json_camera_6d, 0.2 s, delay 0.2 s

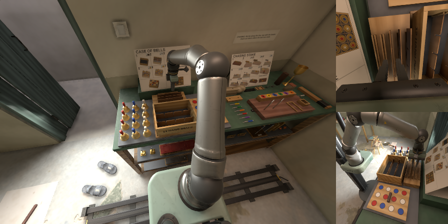R 33 -177 825, 0 63 78, 18 76 -62, 18. Camera 703, 0 -63 -77
{"arm": {"position": [0.033, -0.177, 0.825], "rotation": [0.983, -0.143, 0.113, 0.182, 0.762, -0.621], "gripper": 0.018}}

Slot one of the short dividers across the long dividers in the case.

{"arm": {"position": [0.011, -0.141, 0.862], "rotation": [0.983, -0.144, 0.113, 0.183, 0.762, -0.621], "gripper": 0.018}}
